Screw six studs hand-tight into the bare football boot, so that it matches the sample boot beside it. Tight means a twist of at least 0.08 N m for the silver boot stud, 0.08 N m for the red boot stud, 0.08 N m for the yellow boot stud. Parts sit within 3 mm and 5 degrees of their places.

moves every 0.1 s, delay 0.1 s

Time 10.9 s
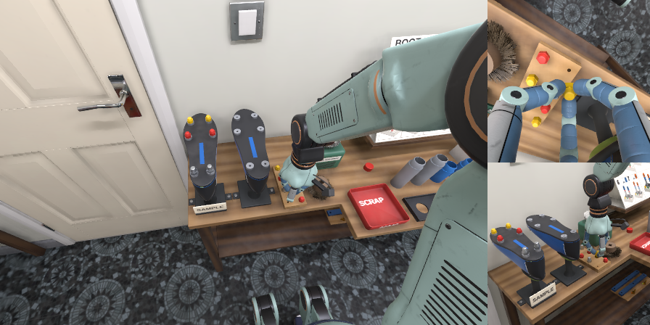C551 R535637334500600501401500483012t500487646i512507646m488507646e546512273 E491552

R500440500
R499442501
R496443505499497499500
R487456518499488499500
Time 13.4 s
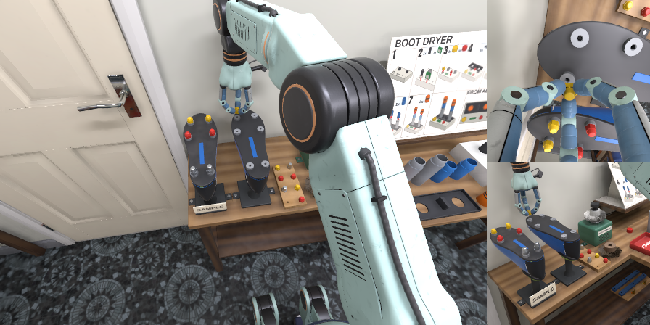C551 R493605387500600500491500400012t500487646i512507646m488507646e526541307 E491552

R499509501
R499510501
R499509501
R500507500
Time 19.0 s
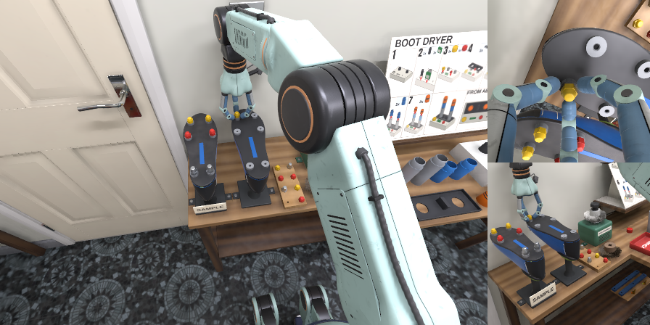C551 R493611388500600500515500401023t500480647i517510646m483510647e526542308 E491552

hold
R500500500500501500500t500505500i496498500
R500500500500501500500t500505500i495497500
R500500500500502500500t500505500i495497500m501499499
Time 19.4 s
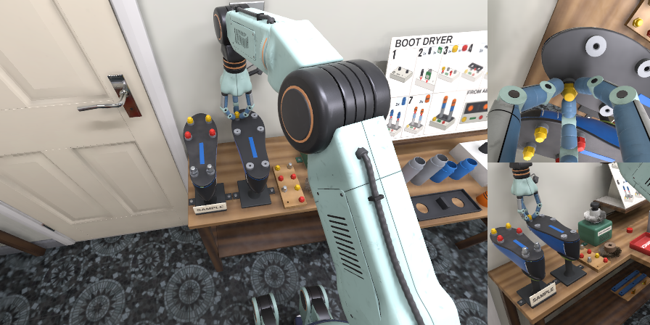C551 R493611388500600500514500401016t500485647i514508647m486508647e526542308 E491552

R500500500500507500500t500502499i497499499m504497498
R500501500500526500500t500505497i493496495m509494495
R500501500500545500500t500507495i490495493m512492493
R500500500500554500500t500508496i489494494m512493494
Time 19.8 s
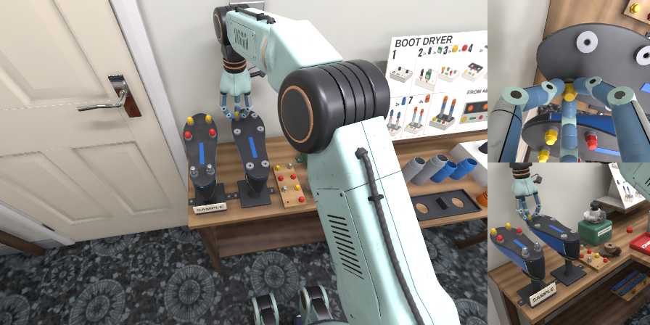C551 R493611388500600500487500401013t500486647i513507647m487508647e526542308 E491552

R500500500501555500500t500509495i488494493m512492493
R500500500501555500500i487494493m513492493
R500500500500555500500t500510495i486493492m514491492
R500499500500555500500
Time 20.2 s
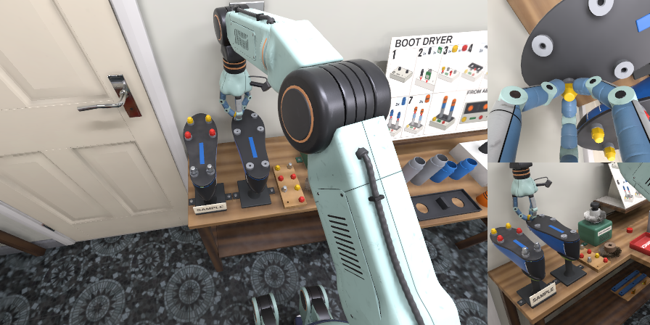C551 R493611388500600500418500443012t500487646i513506646m488507646e526542308 E491552

R500499500501555500500i486494492m513491492
R500500500501555500500
R500500500500556500500
R500499500500556501500
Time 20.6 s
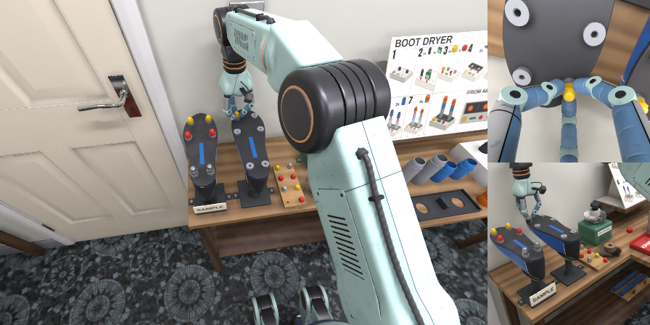C551 R493611388500600500402500521012t500486646i513506646m488507646e526542308 E491552

R500499500501555500500
R500499500501555500500
R500500501501555500500
R500500501500556501500
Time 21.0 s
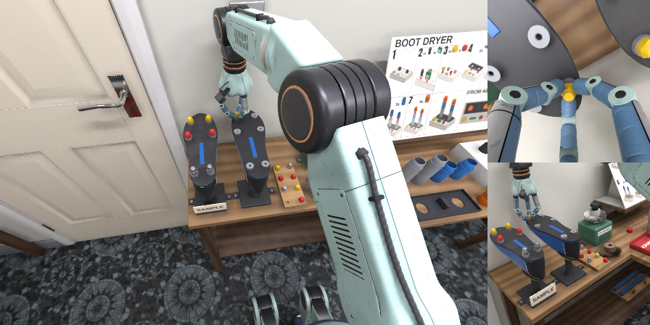C551 R493611388500600500449500586012t500486646i513506646m488507646e526542308 E491552

R500499500500556501500
R500499500501555500500
R500500500501556500500
R500499501501556500500
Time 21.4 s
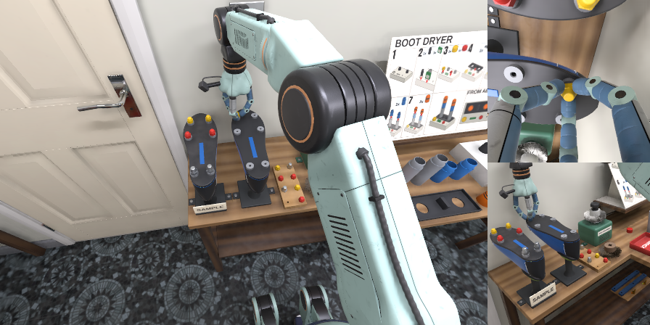C551 R493611388500600500530500595012t500486646i513506646m488507646e526542308 E491552

R501499501500551500500
R500500500500532500500
hold
Rt500509495i488496494m511493494
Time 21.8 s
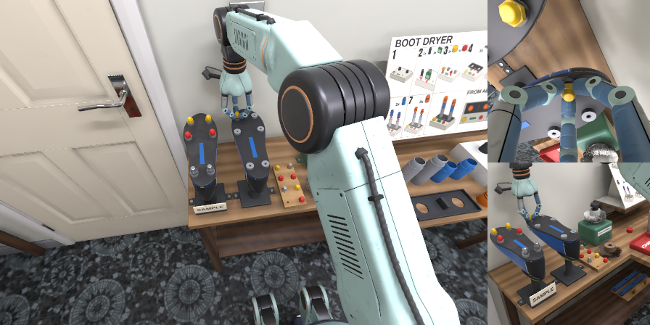C551 R492611388500600500578500562012t500486646i512506646m488507646e526542308 E491552

R501499501500500500500t500507497i490497496m509495496
hold
Rt500508496i490496495m510494494
Rt500507497i492497496m508495496
R500500500500499500500t500502499i497499499m503498499
R500500500500497500500t500499500i501501500m499501500
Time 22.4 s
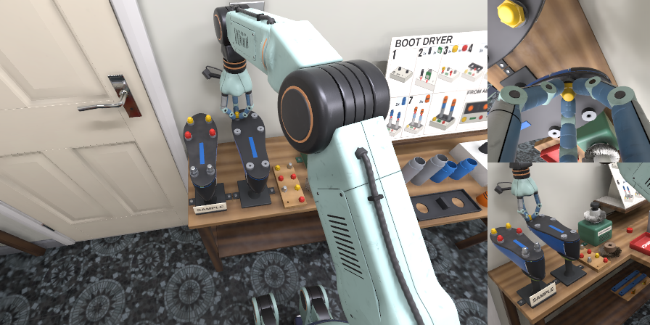C551 R493611388500600500579500562013t500486646i512506646m487507647e526542308 E491552

R500500500500494500500t500497500i503502500m497502500
R500500500500488500500t500496500i504502500m496502500
R500500500500471500500
R500500500500454500500m497502500
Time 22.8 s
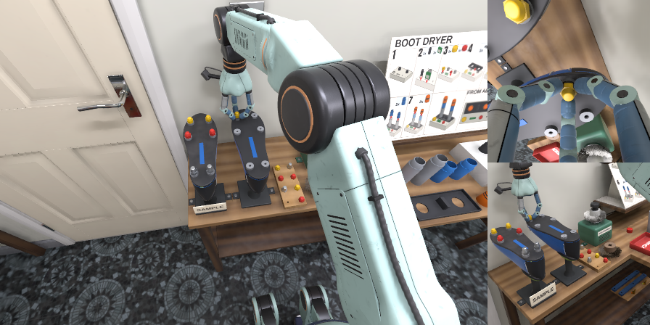C551 R492611388500600500572500569018t500483647i515508646m485508647e526542308 E491552

R500500500500447500500t500499500i501501500m499501500
R500500500499445500500
R500500500499445500500
R500500500500446500500
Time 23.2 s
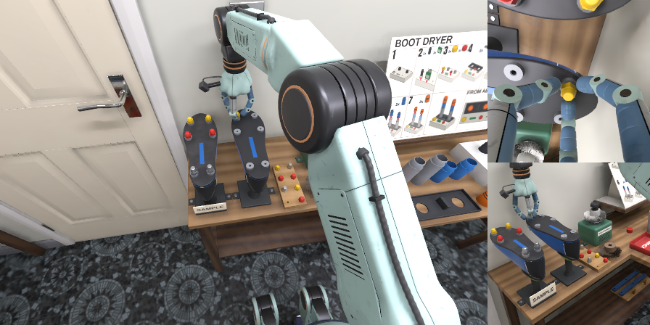C551 R492611388500600500506500600023t500481647i517509647m483509647e526542308 E491552

R500500500500446500500
R500500500500445499500
R500500500499445499500
R500500500499446500500
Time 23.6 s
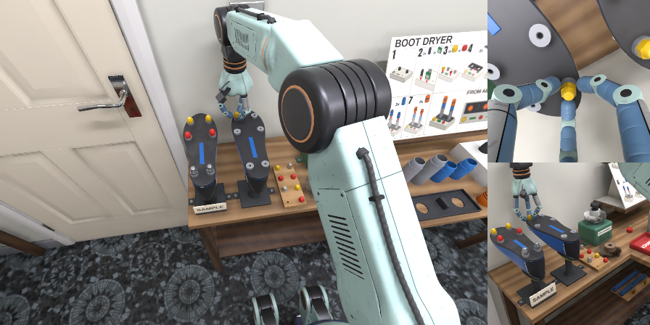C551 R493611388500600500431500573023t500481647i517509647m483510647e526542308 E491552

R500500500499446500500
R500500500500445500500
R500500500500445500500
R500500500500445500500
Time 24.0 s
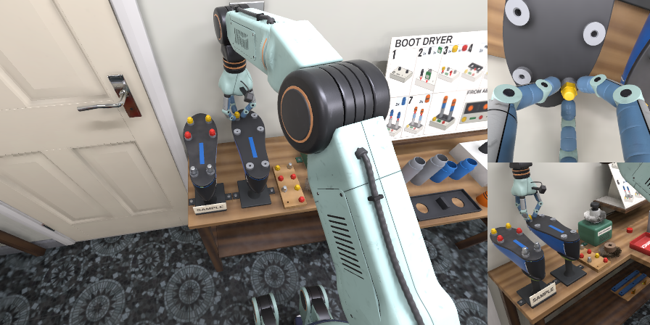C551 R492611388500600500400500500023t500481647i517509647m483510647e526542308 E491552

R500500500500445500500
R500500500499445499500
R500500500499446499500
R500501500500445500500
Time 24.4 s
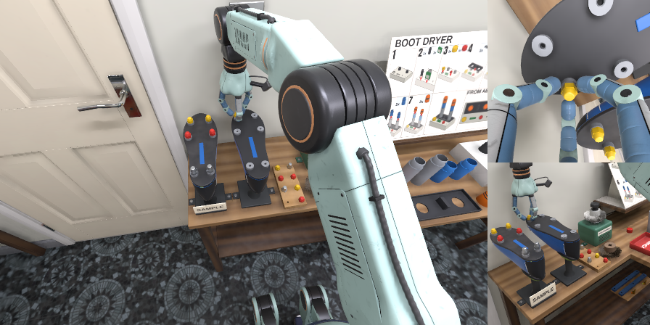C551 R493611388500600500431500427023t500481647i517509647m483510647e526542308 E491552

R500500500500446500500
R500499500500450500500
R500500500500468500500
R501500500500489500500
